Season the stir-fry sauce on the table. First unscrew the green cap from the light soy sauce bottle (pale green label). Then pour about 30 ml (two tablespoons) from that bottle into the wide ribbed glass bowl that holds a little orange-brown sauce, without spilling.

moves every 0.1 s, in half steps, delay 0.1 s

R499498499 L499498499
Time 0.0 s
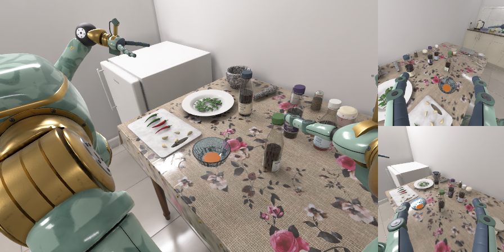C536 R542541304513527596599493488083t500451596i500549597e504583252 L460545412593530477476499403083t500550596i500451597e375572403

R498508506501502499500 L499498499510504498500
R496522520504506498500 L499498499525508493500
R494542537506512500500 L499500499545514489500
R493558553508518500500 L497500497561520485500
R494570561511522499500 L496498499566522483500
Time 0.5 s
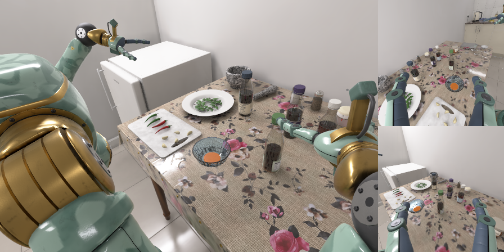C536 R541550311521523595598493480083t500450596i500549597e499592256 L460545412593530477468529410083t500550596i500451597e377573403

R493576568513524498500 L497498500561520485500
R491578570513524498500 L499500499556518485500
R491578570511524497500 L500500497552516487500
R493578568510524498500 L499498499538512491500
R493578568511522499500e416538573 L499498499517506496500
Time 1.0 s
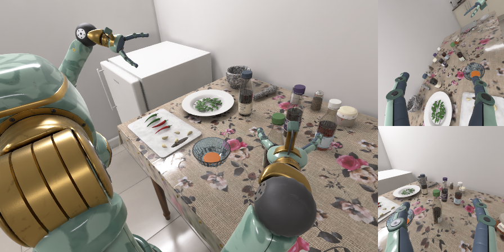C536 R540571330542512590591495458083t500450596i500549597e479607270 L460545412593530477462571440083t500550596i500451597e380576403

R493580571513522498500e415530577
R493580571513524498500
R494572564510522498500
R495562554508520500500
R497550543508516500500
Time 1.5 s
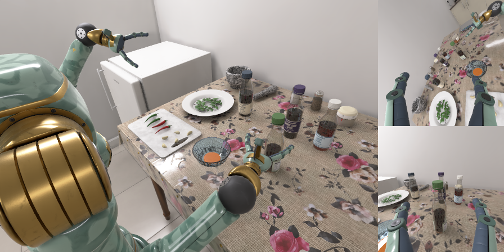C536 R538590348559502580580498441083t500450596i500549597e460611288 L460545412593530477462572442083t500550596i500451597e380576403

R498538530506510500500
R498522517503506500500
R499508504
hold
hold
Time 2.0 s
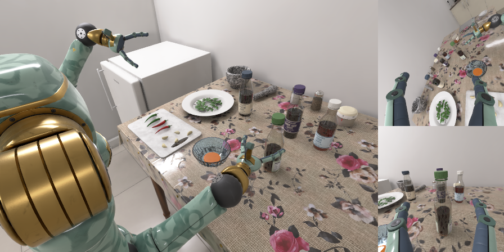C536 R538596353564500577577500436083t500450596i500549597e457611291 L460545412593530477462572441083t500550596i500451597e380576403

hold
hold
L498498496
R501496496 L498496493
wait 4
R498500496
hold
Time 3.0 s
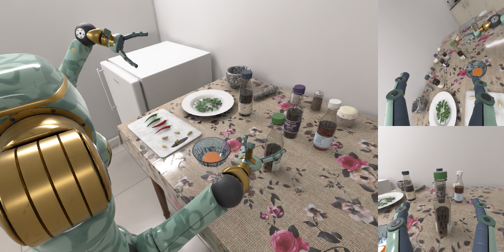C536 R538595353564500577577500436083t500450596i500549597e457611291 L460545412593530477462572441083t500550596i500451597e380576403

R500498497
hold
hold
R501512501
R506528505
R511544512
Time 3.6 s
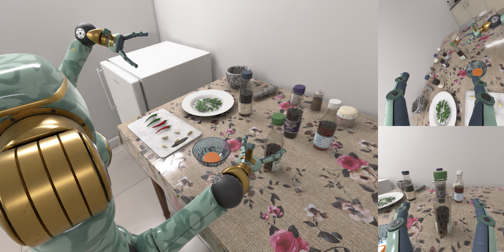C536 R538596353564500577577500436083t500450596i500549597e457611291 L460545412593530477462572441083t500550596i500451597e380576403

R514554518
R515562522500504500500
R517562526500508500500
R528550535500508500500
R538532545500506500500
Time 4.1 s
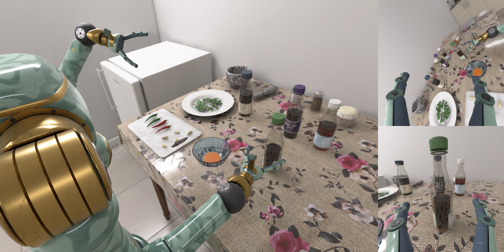C536 R543613359566500575575500434083t500450596i500549597e468611287 L460545412593530477462572441083t500550596i500451597e380576403

R545518548
R544512547
R539508540
R532504531t500504500i500495500
R521502521t500505500
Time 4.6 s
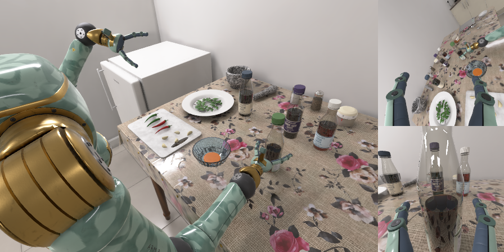C536 R554617372568500574574500432083t500451596i500549597e486606292 L460545412593530477462572441083t500550596i500451597e380576403

R512500513t500505500i500496500
Rt500504500i500496500
R501498499t500503501i500494501
Rt500513502i500478502
Rt500502501i500495501
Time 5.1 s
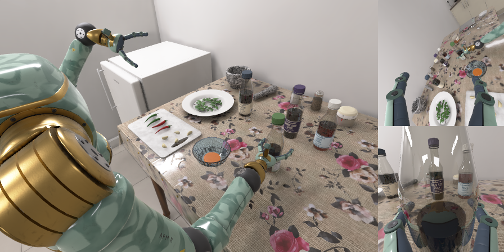C536 R557618374568500574574500432071t500458597i500540598e490605293 L460545412593530477462572441083t500550596i500451597e380576403

Rt500499499i500501499
Rt500498498i500503498
Ri500502498
Rt500504499i500499499
Rt500506500i500497500
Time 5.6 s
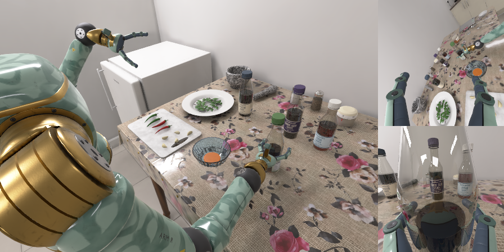C536 R557618374568500574574500432061t500463596i500534597e490605293 L460545412593530477462572441083t500550596i500451597e380576403

Ri500496500
Ri500496500
Rt500502500i500496500
Rt500502500i500496500
Rt500502500i500495500
Rt500503500i500495500
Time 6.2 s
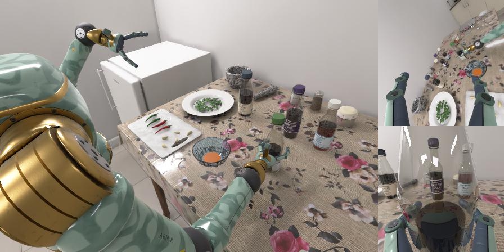C536 R557618374568500574574500432050t500468597i500529597e490605293 L460545412593530477462572441083t500550596i500451597e380576403

Rt500503500i500495500
Rt500503500i500495500
Rt500503500i500495500
Rt500505500i500495500
Ri500495500
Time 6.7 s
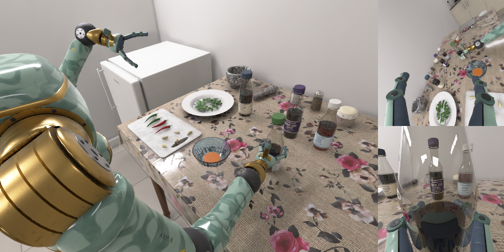C536 R557618374568500574574500432037t500473597i500521597e490605293 L460545412593530477462572441083t500550596i500451597e380576403

Rt500505500i500494500
Rt500505500i500494500
Rt500505500i500499500
Rt500502499i500497499
Rt500513496i500481492
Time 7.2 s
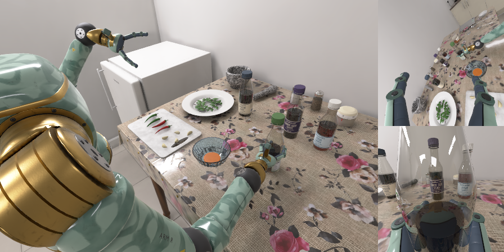C536 R557618374568500574574500432026t500479597i500516597e490605293 L460545412593530477462572441083t500550596i500451597e380576403

Rt500523490i500467480
Rt500528485i500465473
Ri500470479
Rt500525487i500474484
hold
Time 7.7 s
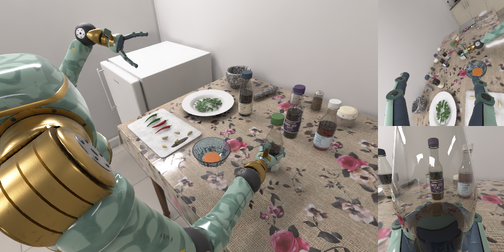C536 R557618374568500574574500432012t500484594i500507592e490605293 L460545412593530477462572441083t500550596i500451597e380576403

hold
R499484499 L512502484506504502500
R499466499 L528506469509508505500
R494444492498498493500 L545508449515514508500e503456527
R490438478494498489500i500477487 L557510436518518510500t500496500i500506500e509434538
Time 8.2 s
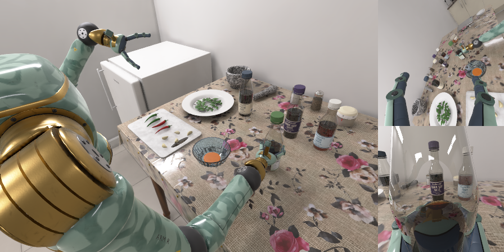C536 R557613374567500574574500433009t500485594i500506591e482607298 L464546408591533474458573446083t500550596i500451597e380572406

R488450460486500482500e440510522 L562514430519520512500t500488500i500512500e528432544
R486466447483500477500e464510487 L564516428519520512500t500488500i500512500e565466542
R484474443481500473500e481512459 L568516427521520513500t500490500i500510500e603502535
R481476443480498471500 L572516422522522514500t500494500i500504500
R478474443480498471500 L572516422522522514500t500499500i500503500
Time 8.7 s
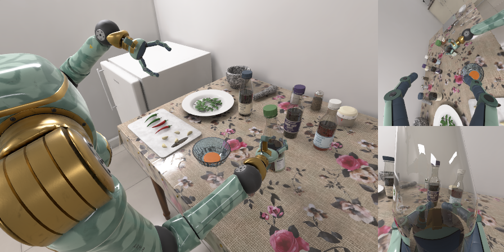C536 R553603363567497575572476435009t500485594i500506591e472610293 L482550389581548466442575469061t500536597i500465597e400565416

R478472443480498471500i500477488 L569516422522522514500t500493501i500518499
R480472445480498471500 L569516422522520514500t500501500i500501500
R480474445479498473500 L571516424521520513500t500499500i500503500
R483478450482498476500 L571514424521522513500t500502499i500493500
R485480460486500480500 L566514425521522513500
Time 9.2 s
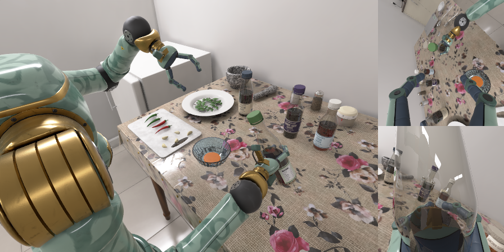C536 R547596348564494577563446444010t500485594i500506592e470610276 L501555369566565463429570496051t500533597i500471597e433564413

R488484471489500485500 L558514434519518512500
R490490478492500491500 L548512446516514509500
R494494489497498495500t500524487i500478489 L535508461510512506500
L524504473507508504500
R499496499499500499500 L512502487503504503500
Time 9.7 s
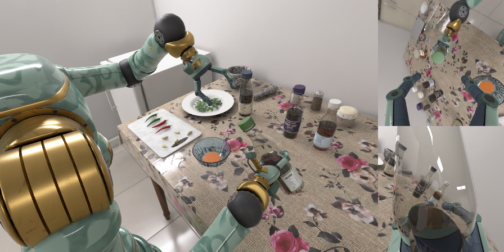C536 R545594343563493578557436448010t500485594i500506592e470609269 L514559355554576464424563517056t500534596i500467597e451559405

hold
R497498500 L496498499500500500500
hold
hold
hold
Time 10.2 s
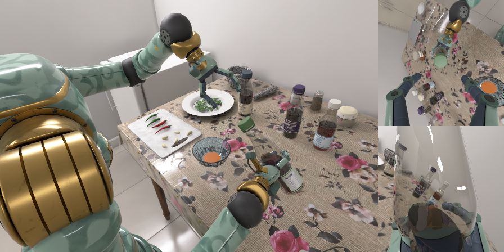C536 R545594342563493578557436448010t500485594i500506592e470609269 L515559354553577465424562518056t500534596i500467597e452559404

L496498502
R496498502
L496498502
hold
Rt500524486i500478490
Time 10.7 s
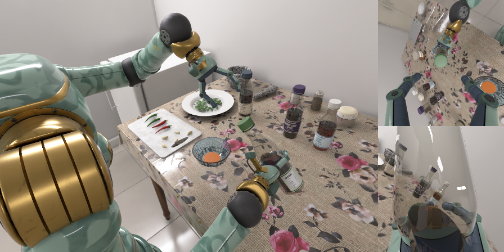C536 R545594343563493578557436448010t500485594i500506592e470609270 L515559354554577465424562518056t500534596i500467597e451559404

hold
hold
hold
hold
hold
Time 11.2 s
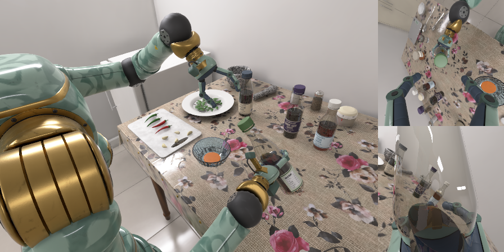C536 R545594343563493578557436448010t500485594i500507592e470609270 L515559354554577465424562518056t500534596i500467597e451559404

L504506496501504499500
L509516490505508497500
L516526485508510494500
L520532483509512492500
L524536482508510494500
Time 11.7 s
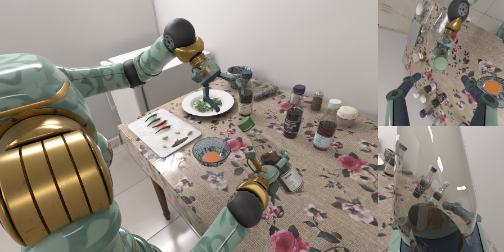C536 R545594343563493578557436448010t500485594i500507592e470609270 L518563352554576465427563525056t500534596i500467597e453561402

L524536482505508497500
L520532483
L516526485
L511518491
L505510494
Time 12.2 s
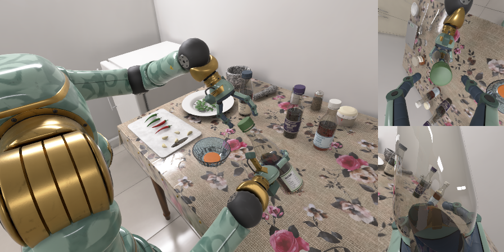C536 R545594343563493578557436448010t500485594i500507592e470609270 L524572347553577465429564531056t500534596i500467597e456564399

Rt500524485i500478490 L501504499
hold
hold
hold
hold
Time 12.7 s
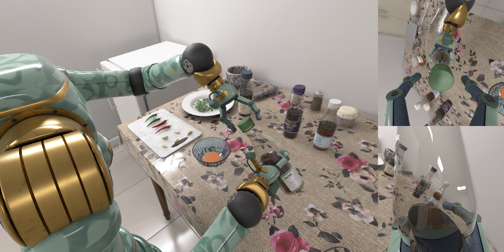C536 R545594343563493578557436448010t500485593i500507593e470609270 L525573347554577464429564531056t500534596i500467597e456564398

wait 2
L499500499
L499502499t500494500i500504500
hold
Li500504500
Li500504500
